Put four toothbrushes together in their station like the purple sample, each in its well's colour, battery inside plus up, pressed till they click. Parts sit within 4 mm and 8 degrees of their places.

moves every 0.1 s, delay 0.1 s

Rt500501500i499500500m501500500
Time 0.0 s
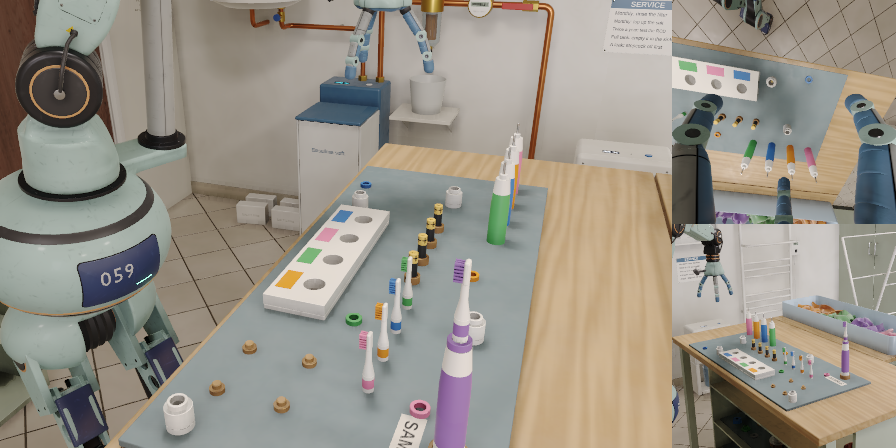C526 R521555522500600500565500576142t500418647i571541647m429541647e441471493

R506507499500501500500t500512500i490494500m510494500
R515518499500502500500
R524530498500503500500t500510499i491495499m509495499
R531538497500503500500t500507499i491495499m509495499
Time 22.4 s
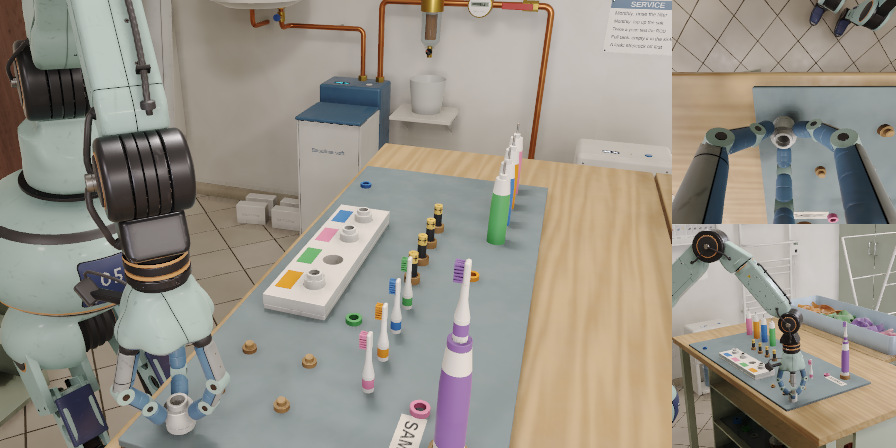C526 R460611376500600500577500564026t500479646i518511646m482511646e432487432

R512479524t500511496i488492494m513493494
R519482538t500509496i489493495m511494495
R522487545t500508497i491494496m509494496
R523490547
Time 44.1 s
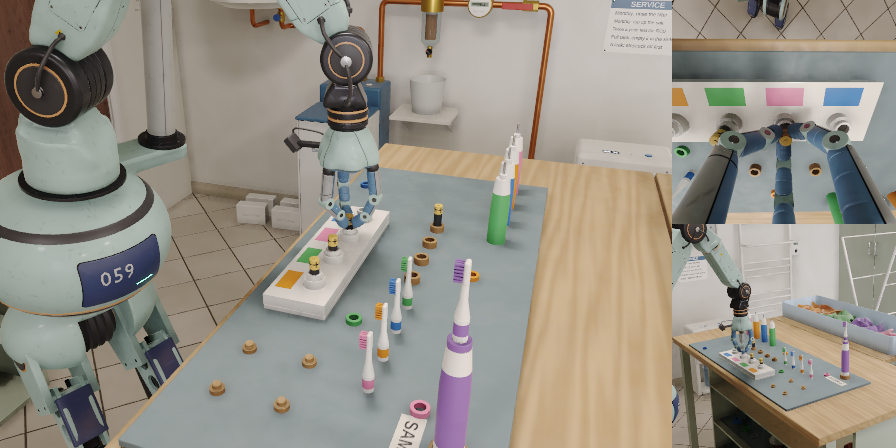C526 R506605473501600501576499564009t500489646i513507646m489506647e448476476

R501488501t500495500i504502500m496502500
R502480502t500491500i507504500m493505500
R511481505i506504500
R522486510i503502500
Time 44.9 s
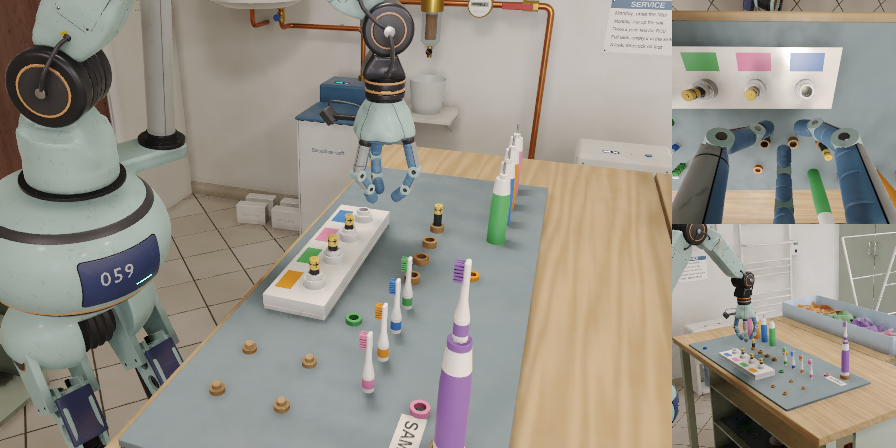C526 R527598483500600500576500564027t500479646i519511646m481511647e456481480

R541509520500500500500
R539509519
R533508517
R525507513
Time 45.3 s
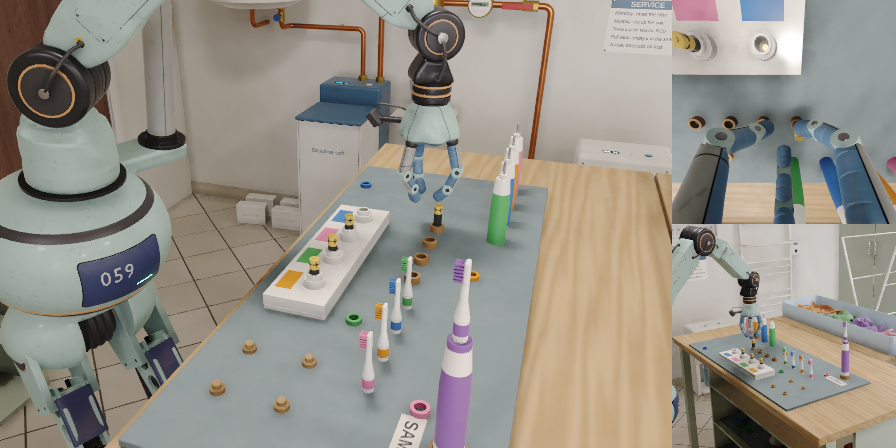C526 R542601491499600500576501564027t500479646i519511646m481511647e468492485

R513504507
R504501502
hold
hold
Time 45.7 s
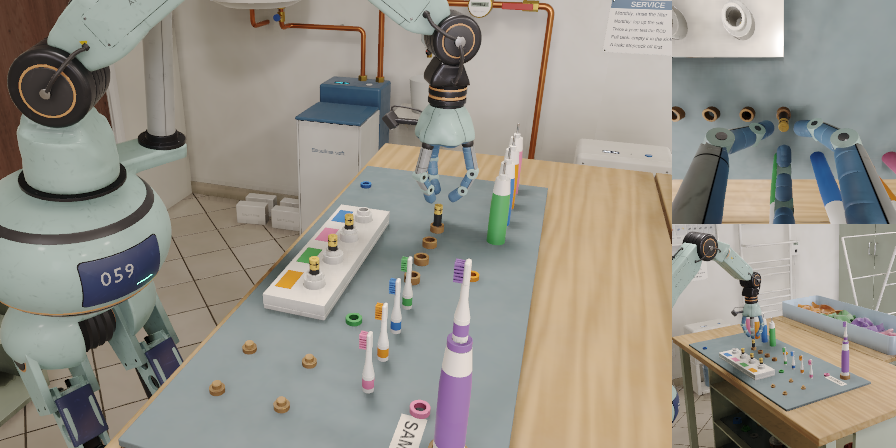C526 R544602492500600500576500564027t500479646i519511646m481511647e470495486

R500507499
R500513499
R500514500
R500511500t500504500i496498500m505497500
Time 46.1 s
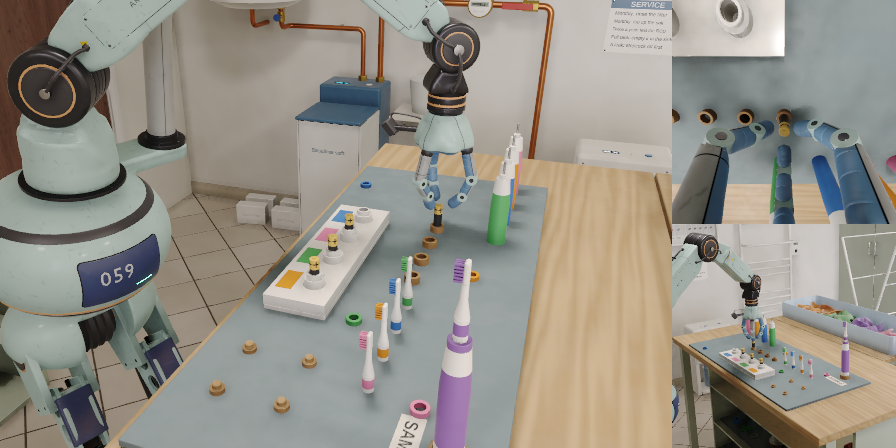C526 R545607492500600500576500564027t500479646i518511646m481511647e471496486

R500507500
R500504500t500504500i496497500
R500502500t500504500i496497500m505497500
R500502500499500501500t500504500i496497500m505497500
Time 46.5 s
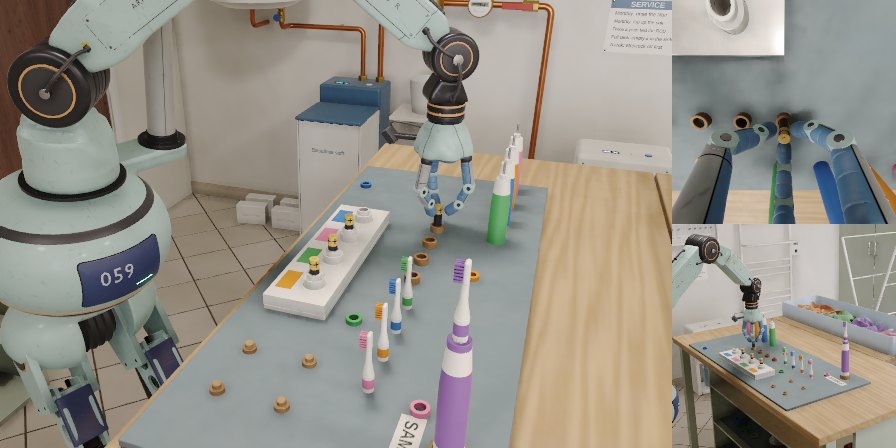C526 R545608492500600500576500564016t500483646i514508647m486508647e472498486

Rt500504500i496498500m505497500
R500500500500500500500t500504501i495498500m505497500
R500493500t500503498i495497497m506496496
R498486500t500511493i484491489m517490488
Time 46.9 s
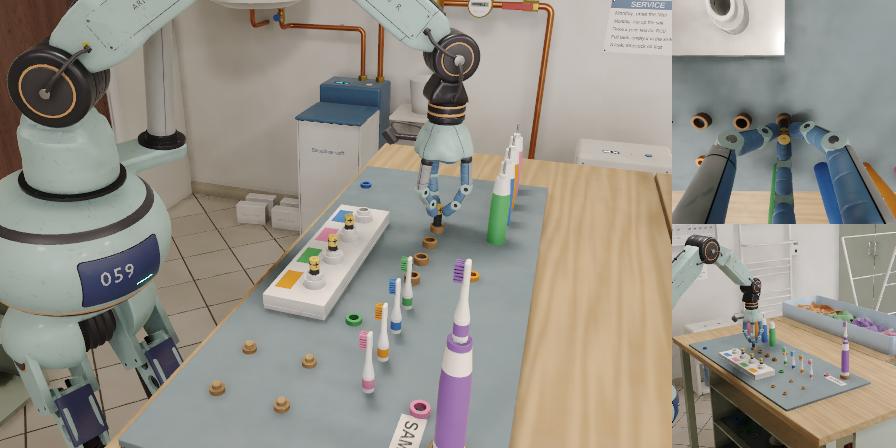C526 R544607491499600500577501564010t500486647i512506647m490506647e472497486

R490480500t500520487i475485480m526485479
R479478499t500522487i473485479m527485478
R467480498
R458484498m526486480
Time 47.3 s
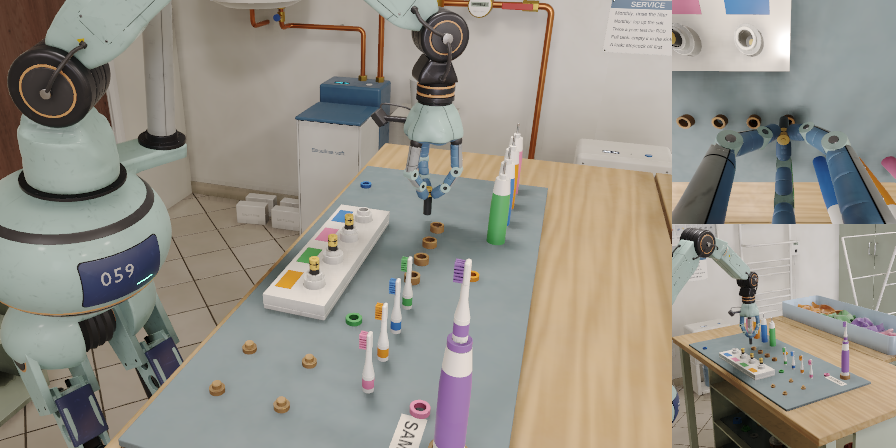C526 R536599491500600500577500564007t500487645i510506646m491505646e464488485

R453489499i474484480
R454492499m526485480
R461495499
R471497499
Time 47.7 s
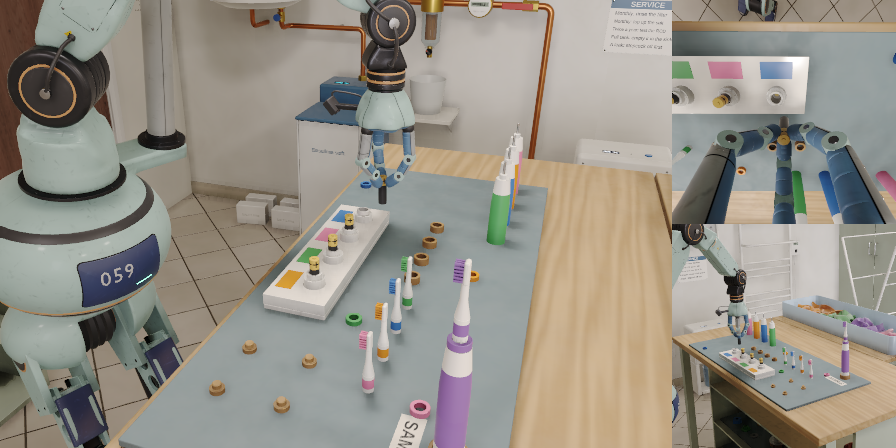C526 R517595491500600500576500564007t500487645i510506646m491505646e450476484

R484498499
hold
hold
hold
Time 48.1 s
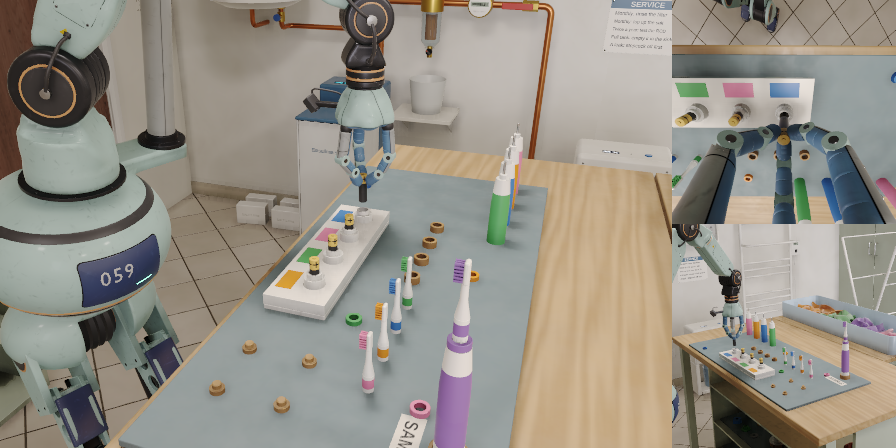C526 R513595491500600500576500564007t500487645i510506646m491505646e448475483

R500504500
R500508500i475483480
R501508500
R501506500
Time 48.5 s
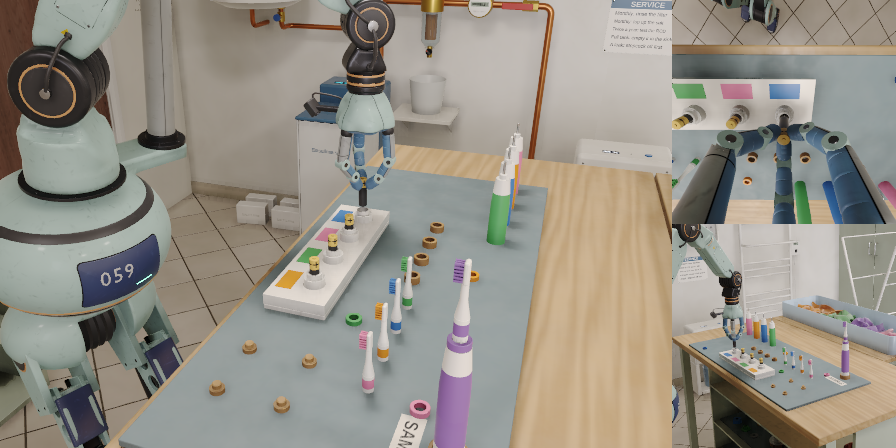C526 R513597491499600500576501564007t500487645i510506646m491505646e449476483

R500505500
R500506500
R501509500500500501500
R501513500500500503500
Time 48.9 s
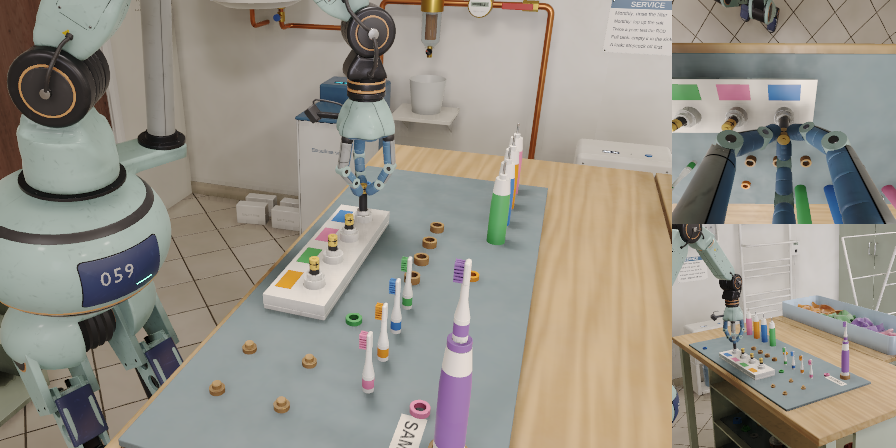C526 R513600491499600500576501564007t500487645i510506646m491505646e451477484

R501514500
R500512500
R500506500
hold
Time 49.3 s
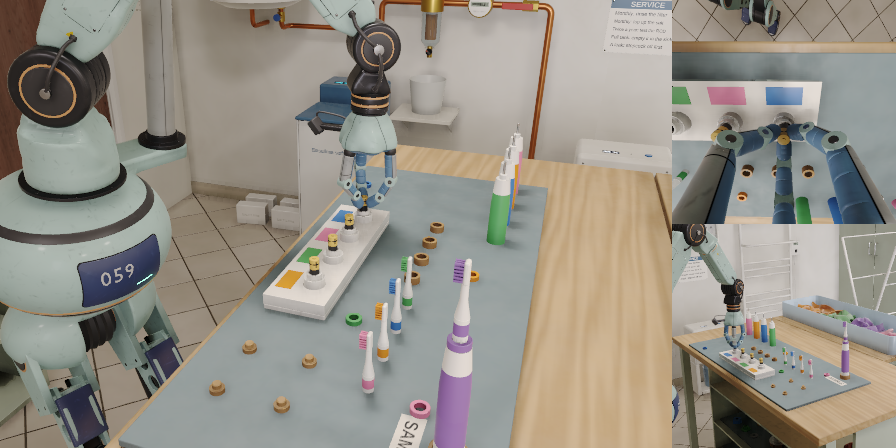C526 R513605491497600500576503564007t500487646i511506646m491505646e455480484

R500500500
hold
Rt500516491i481486486m519489487
Rt500506497i493495496m507496496
R500499499t500499500i501501500m499500500
R500498499t500497500i502502500m497502500
R500497500t500495500i504502500m496502500
R500489501t500492500i506503500m492505500
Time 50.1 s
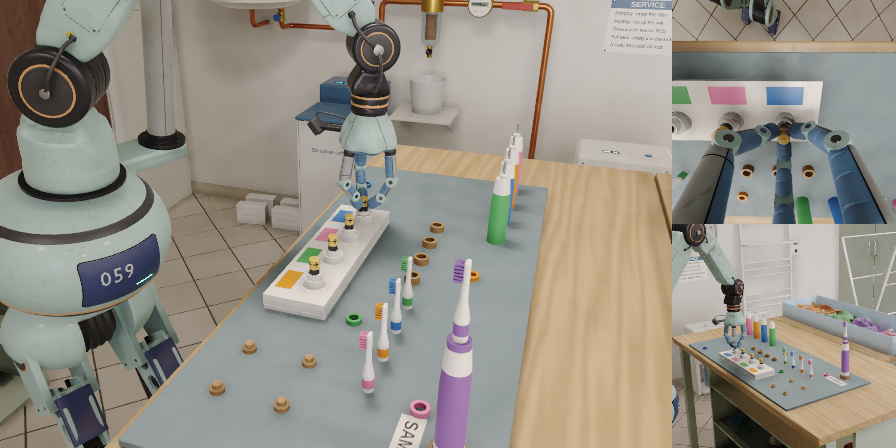C526 R513604490497600500576503564016t500483646i514508646m488507646e454479484

R502480501t500495500
R509479504t500498501
R519483508500500499500t500500501
R530492512
